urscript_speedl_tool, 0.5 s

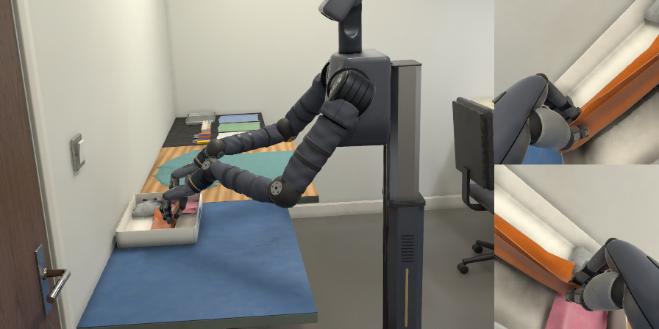R -285 669 2069, -23 97 -2, -97 -23 -8, 0, tips 13 37 126, 17 53 126, 4 51 126, -13 47 122, -28 49 110. L -288 674 1857, -25 97 -6, 96 24 -11, 0, tips 14 -36 125, 19 -51 126, 4 -51 127, -13 -47 122, -28 -49 109. Base. Camera 748, -1 26 97, 100 6 0

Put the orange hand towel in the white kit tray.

speedl(in_tool([0.000, -0.026, 0.015, 0.04, 0.00, 0.01]), a=5) # right
rq_move(255) # right
set_thumb([0.000, 0.000, 0.000]) # right
set_index([0.000, 0.000, 0.000]) # right
set_middle([0.000, 0.000, 0.000]) # right
set_ring([0.000, 0.000, 0.000]) # right
set_little([0.000, 0.000, 0.000]) # right
speedl(in_tool([0.004, 0.026, 0.018, -0.01, -0.01, 0.02]), a=5) # left
rq_move(255) # left
set_thumb([0.000, 0.000, 0.000]) # left
set_index([0.000, 0.000, 0.000]) # left
set_middle([0.000, 0.000, 0.000]) # left
set_ring([0.000, 0.000, 0.000]) # left
set_little([0.000, 0.000, 0.000]) # left
set_base([0.000, 0.000, 0.000])
